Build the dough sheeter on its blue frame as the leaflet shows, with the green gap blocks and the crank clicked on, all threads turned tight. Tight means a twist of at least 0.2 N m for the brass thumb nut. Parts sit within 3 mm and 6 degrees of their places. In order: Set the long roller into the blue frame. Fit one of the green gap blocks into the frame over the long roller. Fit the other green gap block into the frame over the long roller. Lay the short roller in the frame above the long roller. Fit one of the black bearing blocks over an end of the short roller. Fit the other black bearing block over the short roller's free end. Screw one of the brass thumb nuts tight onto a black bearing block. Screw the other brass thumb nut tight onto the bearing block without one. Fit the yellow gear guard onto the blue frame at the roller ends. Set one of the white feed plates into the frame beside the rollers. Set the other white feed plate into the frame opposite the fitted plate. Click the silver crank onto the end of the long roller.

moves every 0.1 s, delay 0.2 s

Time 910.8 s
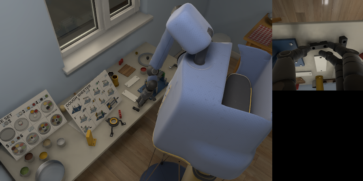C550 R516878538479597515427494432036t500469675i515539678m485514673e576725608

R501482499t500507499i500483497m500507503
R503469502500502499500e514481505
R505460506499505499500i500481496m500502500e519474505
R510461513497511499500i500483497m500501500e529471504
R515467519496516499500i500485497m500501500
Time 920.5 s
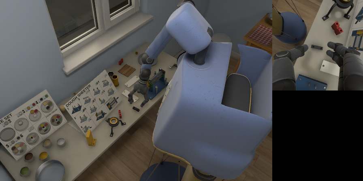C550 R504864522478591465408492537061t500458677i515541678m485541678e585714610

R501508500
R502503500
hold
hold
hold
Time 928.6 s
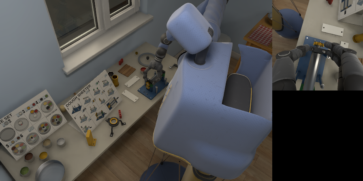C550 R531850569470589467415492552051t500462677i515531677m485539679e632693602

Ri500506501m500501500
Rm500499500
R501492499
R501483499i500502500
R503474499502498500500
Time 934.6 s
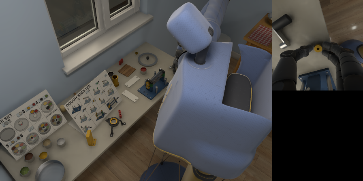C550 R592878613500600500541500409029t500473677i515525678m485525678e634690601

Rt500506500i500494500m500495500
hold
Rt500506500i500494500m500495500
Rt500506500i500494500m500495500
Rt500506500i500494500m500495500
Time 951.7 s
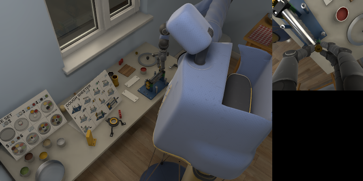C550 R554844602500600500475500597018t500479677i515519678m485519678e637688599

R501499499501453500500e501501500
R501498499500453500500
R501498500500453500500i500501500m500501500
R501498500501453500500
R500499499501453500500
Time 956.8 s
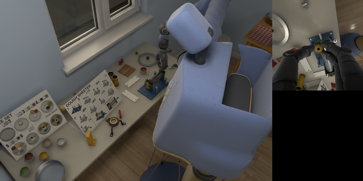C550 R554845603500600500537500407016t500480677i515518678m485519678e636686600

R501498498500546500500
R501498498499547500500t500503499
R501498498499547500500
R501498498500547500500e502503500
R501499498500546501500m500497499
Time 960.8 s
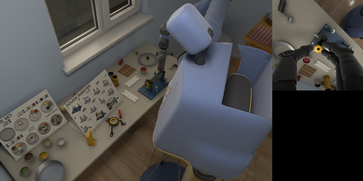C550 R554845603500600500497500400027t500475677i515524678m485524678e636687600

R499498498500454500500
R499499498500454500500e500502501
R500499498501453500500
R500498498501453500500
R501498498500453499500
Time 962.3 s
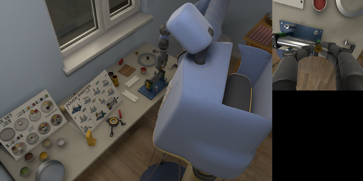C550 R554845602500600500542500591018t500479677i515519678m485520678e635686600

Rt500512496i500491497m500492497
Rt500513495i500491497m500492498
R501498499500514500500t500512495
R500498500500534500500i500491497
R500498500500544500500t500511496i500492497m500494498e499504501
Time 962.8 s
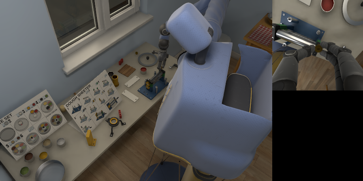C550 R554845602500600500539500592013t500482676i515517677m485517677e635686600

R500498500500547500500t500510497i500493498m500495499
R500498500500548500500t500509497i500494498m500496499
R501498500500547500500t500508497i500495499m500497499
R501499500500547500500t500507497i500496499
R501499500500547500500t500505498i500497499m500499499e502504500
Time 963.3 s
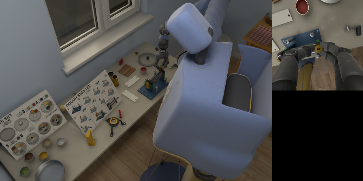C550 R553845602500600500595500532013t500481676i515517677m485517677e635686600

R501498500500547501500i500498499
R501498500500548501500t500505498
R502499500500547500500t500506498i500497499
R502499499500547500500t500507497i500496498m500497499
R502498499500547500500t500508497i500495498m500496499
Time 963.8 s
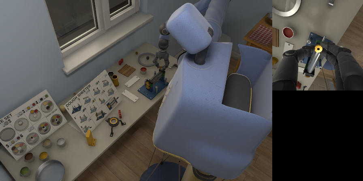C550 R553845603500600500584500446014t500481676i515517677m485518677e636687600

R502498499500547500500
R502498499500547500500t500509497i500494499m500495499e502503500
R502498499500547500500
R502498498500547501500
R502499498500546501500t500507497i500495498m500496498
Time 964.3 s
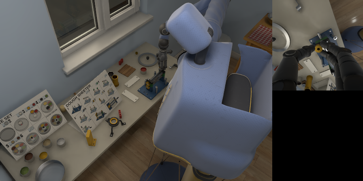C550 R554845603500600500511500401013t500482676i515517678m485517677e636687600

R501499498499546500500t500505498i500497499m500497499
R501498498499547500500t500504499i500498499m500499500
R501499498500547500500t500504499e502504500
R501499498500547500500
R501498498500546501500t500503499i500498499
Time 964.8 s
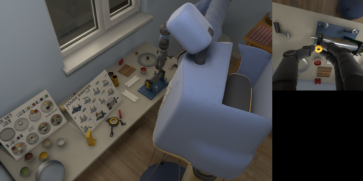C550 R554845603500600500429500429014t500481676i515517678m485518678e637687600

R501499498500547500500
R500499498500547500500t500502499i500499499m500499499
R500499498500546500500
R500499498500547501500t500503499i500498500
R500498498500547501500t500505498i500496499m500497499e502503500
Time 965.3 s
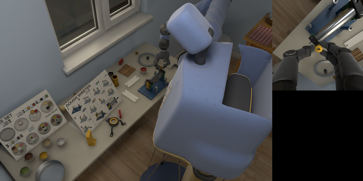C550 R555845603500600500400500501014t500481676i515517677m485518678e637687599

R500498498500547500500t500508497i500494498m500494498
R499499499500547500500t500509497
R500499499500546501500t500508497
R500498499500546501500i500495499m500496499
R500498499500541500500e501503500
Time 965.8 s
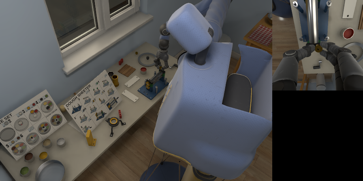C550 R554845602500600500446500584013t500481676i515517677m485517677e637688599

R500498499500523500500
R501498500500508500500t500505498i500497499m500498499
Rt500501500i500499500m500499500
R501499499500494500500t500499500i500501500m500501500
R501499499500476500500t500498500i500503500m500503500
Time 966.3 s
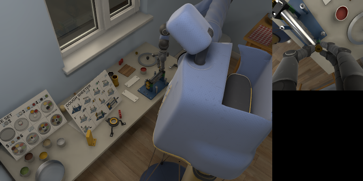C550 R554845602500600500491500600014t500481676i515517678m485517677e637689599

R502498499500460500500t500497500i500504500m500504500
R502499499501454500500m500504500
R501499499501453500500i500502500
R501498499500453500500m500501500e500501501
R501498500500454500500t500499500i500501500
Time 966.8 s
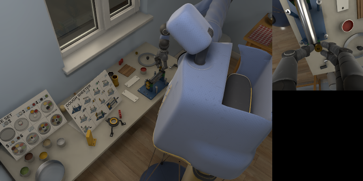C550 R554845602500600500436500577021t500477677i515521678m485521677e637688599

R500498500501454500500t500498500i500502500
R501499499501453499500m500501501
R500498499501453499500
R500498500500453500500m500501501e501501500
R500498500500454500500
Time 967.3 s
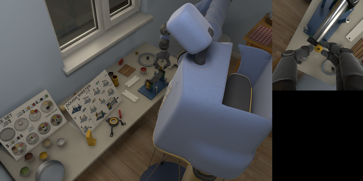C550 R555845603500600500400500498025t500475677i515523678m485522678e637687600

R500499500500454500500
R500499499501453500500
R500498499501453500500
R500498499500454500500
R499498499500454500500e499503501
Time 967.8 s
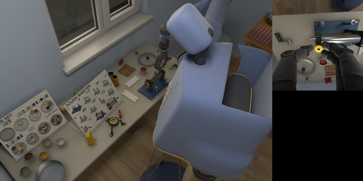C550 R554845603500600500439500421026t500475677i515523678m485523678e636687600

R499499498501453500500
R499499499501453500500
R500498499501454499500
R500498498501454499500
R499498498500453500500
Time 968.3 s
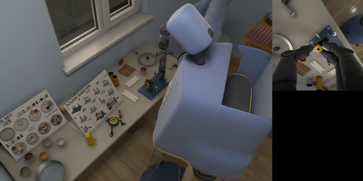C550 R554845603500600500523500403026t500475677i515523678m485523678e636687600

R500499498500453500500
R500499498500454500500
R500499497500454500500
R500498498501453500500e502503500
R500498498501453500500
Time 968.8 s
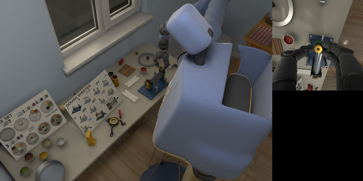C550 R554845603500600500590499457026t500475677i515523678m485523678e634686601

R500498498500454500500
R501499497500454500500
R500498498500453500500
R502498498501453500500t500505500i500495500m500495500
R501499498501454500500e502501500
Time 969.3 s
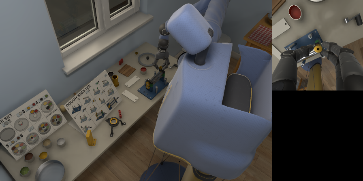C550 R553845602500600500590500543026t500475677i515523678m485523678e635686600

R501499498500454500500t500502500i500499500m500499500
R501498499500467500500t500504499i500498499m500497499
Rt500508497i500495498m500494498
R500498499500498500500t500513495i500491497m500490496
Rt500513494i500491497m500490496
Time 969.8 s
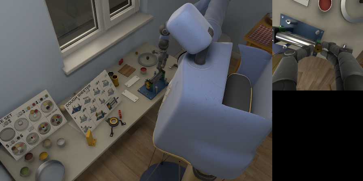C550 R554845602500600500538500593018t500479677i515519678m485519678e635686600

R501498499t500514494i500490497m500489496
R501498499500514500500t500522490i500485494m500484494
R500498499500533500500t500525488i500483493m500482493
R500498500500544500500i500483493
R500497500500547500500
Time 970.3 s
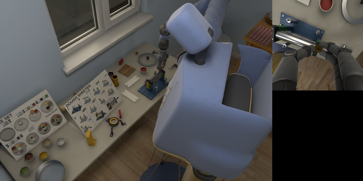C550 R554845602500600500545500589013t500481676i515516677m485516677e635686600

R500497500500547500500e502503500
R500498500500547500500
R501497500500547500500
R501497500500547500500
R501498500500547501500
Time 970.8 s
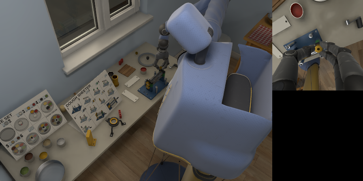C550 R553845602500600500599500515012t500482676i515516677m485515677e635687600

R501497500500547501500
R502497500500547500500
R502498500500547500500e502504500
R502497500500547500500
R502497499500546500500
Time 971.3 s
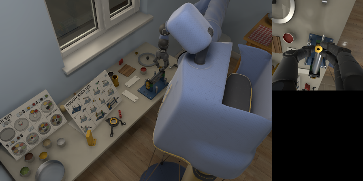C550 R553845603500600500574500432012t500482676i515516677m485515677e635687600

R502498499500546500500
R502498499500547500500
R502497499500547500500
R502497498500546501500
R502498498500547501500e504502499
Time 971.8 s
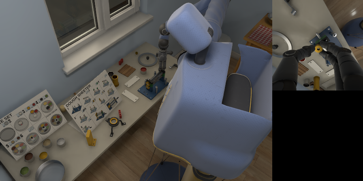C550 R554845603500600500494500400012t500482675i515516677m485515677e635687600

R502497498500547500500
R502497498500546500500
R501498498500546500500
R501497498500546500500
R501497498500532500500
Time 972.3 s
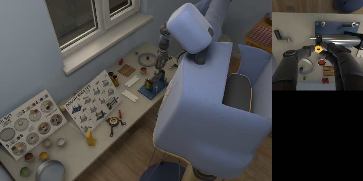C550 R554845603500600500418500442011t500482675i515516677m485516677e636687600

R501498498500513500500
R500497499500503500500
hold
hold
R501497498500514500500e502503500
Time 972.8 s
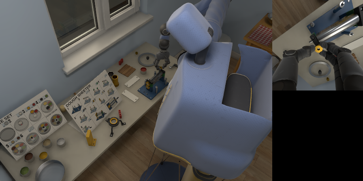C550 R555845603500600500403500477011t500482675i515516677m485515677e636687600

R501498498500534500500
R501498498500536500500
R500497498500520500500
hold
hold
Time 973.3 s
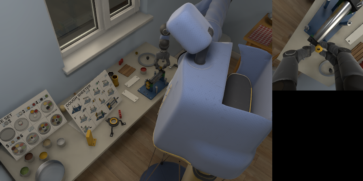C550 R555845602500600500401500517011t500482675i515516677m485516677e637688599

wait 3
R500497499
hold
hold
R500496499500521500500
R500497498500540500500
R500497499500533500500
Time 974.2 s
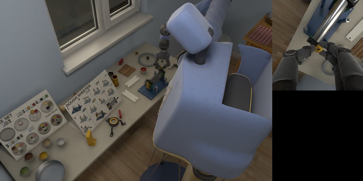C550 R555845602500600500402500522011t500482675i515516677m485515677e637688600

R500496499500515500500
hold
hold
R500497499500520500500e502503500
R500497499500540500500
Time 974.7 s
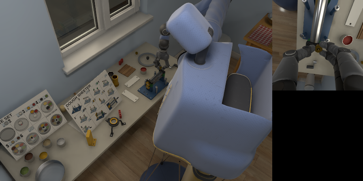C550 R554845602500600500418500557011t500482675i515515676m485516677e637688600

R500497499500534500500
R501497500500515500500
R501497500t500523489m500481492
hold
Rt500521490i500487494m500483493
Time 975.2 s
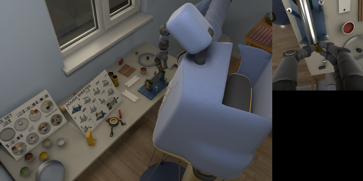C550 R554845602500600499447501585011t500482675i515514676m485517677e637688600

Rt500510496i500494497m500492497
Rt500499500i500501500m500501500
Rt500498500i500502500m500502500
Rt500498500i500503500m500503500
Rt500497500i500504500m500503500
Rt500495500i500508501m500506500
Rt500494500i500509501
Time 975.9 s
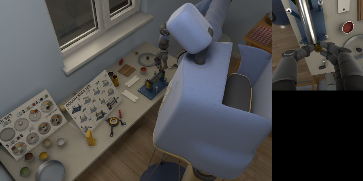C550 R554845602500600500448501585018t500478676i515517677m485520678e637688599

Rt500497500i500508501
Ri500503501
Rm500501500
R501492498
R501484499
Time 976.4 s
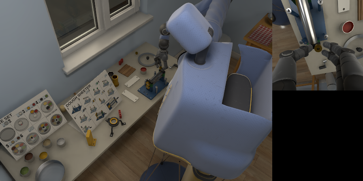C550 R554845602500600500448501585030t500473676i515526678m485525678e637688599

R497479505502498501500
R492477512504494501500t500500501
R486485522507490501500t500502500i500498499m500499500
R480497532509487501500t500500501i500499500m500500501
R478504536510485501500
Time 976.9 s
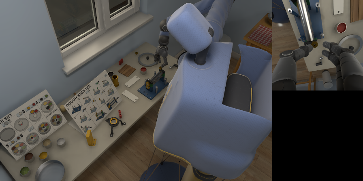C550 R551836608498600505441495580029t500473677i515525678m485525678e640686598

R478505537511485501500i500501500
R478505538511485500500
R477506537510484499500
R476509538509483499500t500500499
R476511541508483498500
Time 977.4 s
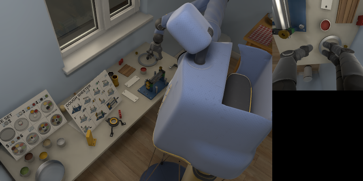C550 R538840630494597522420482558030t500473677i515525678m485525679e630690602

R476514542507484497500
R475517542505484496500
R475519542502483495500
R475520541500483495500e456518511
R476522540499484495500
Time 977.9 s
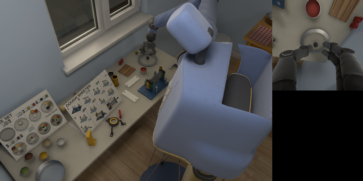C550 R524849654493596528405485528030t500473676i515525678m485525679e614698608

R474523542498484494500
R477525540496485494500
R478524538495485495500
R480521534496486495500
R483518528497488496500
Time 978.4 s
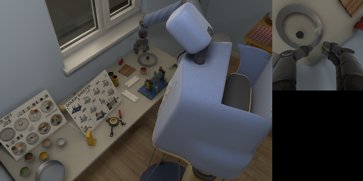C550 R511864676496598518400496499030t500473676i515525678m485525679e586710611

R489512520498492497500
R494507512500495499500
R497502505500497500500
R500499501
hold
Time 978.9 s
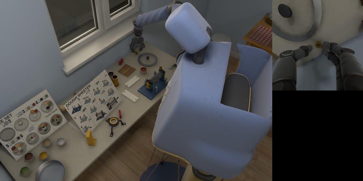C550 R505871687497599513401500484030t500473676i515525678m485525679e568718610

R500499499
hold
hold
hold
hold
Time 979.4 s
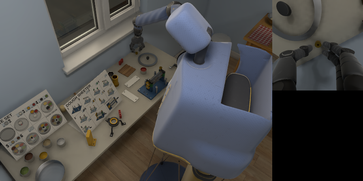C550 R505871687497599513401500484030t500473676i515525678m485525679e567719610

hold
hold
R502498499
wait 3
R500506498501500499500
R500514498
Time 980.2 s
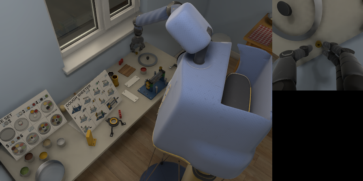C550 R505871687497599513401500484030t500473676i515525678m485525679e568719610

R500516498
R502513499
R500506498
hold
Rt500503501i500498501m500495500
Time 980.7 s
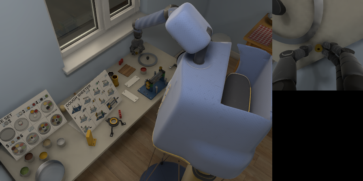C550 R505878687498599514401500484029t500473676i515525677m485525679e563724608

Rt500504501i500497501m500494500
Rt500504500i500496500m500494499
R502499499t500506500i500495500m500494500
Rt500506500i500495500m500494500
Rt500502500i500495500m500498500
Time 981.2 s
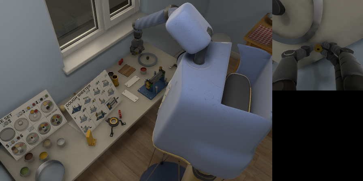C550 R505878687498599514401500484021t500478677i515523678m485519678e563724608

Rt500499499i500495500m500500499
Rt500499499i500495500
Rt500505499i500499500m500496499
Rt500509498i500498499m500493499
Rt500512497i500495498m500491498
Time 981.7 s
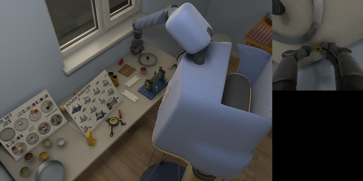C550 R505878687498599514401500484018t500478677i515519678m485518678e563724608

Ri500494498m500491497
Ri500493498
hold
hold
R501490499e493499500
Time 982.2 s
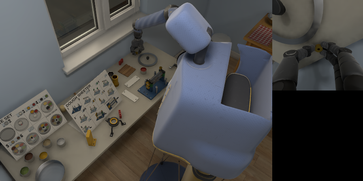C550 R505878687498599514401500484015t500481677i515519678m485518679e563724608

R501481498e499491502
R501469495501497500500
R502463490502492499500
R504469485503486499500
R505481479504481499500
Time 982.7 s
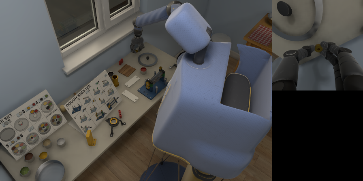C550 R505867686498599516402501479014t500481677i515518678m485518679e571714611

R505487477505479498500
R504489477505479498500
R504489477505479497500
R505488476505479497500
R505487476505479497500e515490500
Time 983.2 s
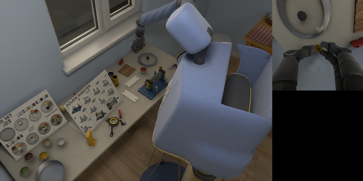C550 R507860674494597523418509444014t500481677i515518678m485518679e587706612

R506488477505479497500
R504489477505479496500
R505490477505479495500
R504490476505479495500
R506490476505479495500
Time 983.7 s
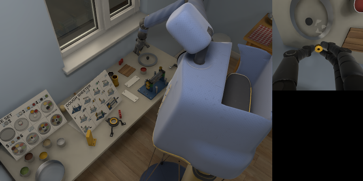C550 R510854662491595530448521417014t500481677i515518678m485518679e598701611

R505491476505479495500
R505491477505480494500
R505491477504480494500
R505492477504480493500
R505493477504479493500
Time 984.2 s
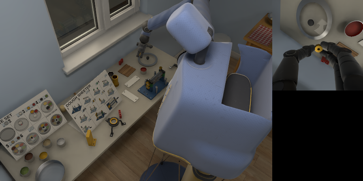C550 R512850650488593534487532406014t500481677i515518678m485518679e607698609

R504493476503479493500
R505493477503480493500
R505493476503480493500
R504493476503480492500
R504494477502480492500
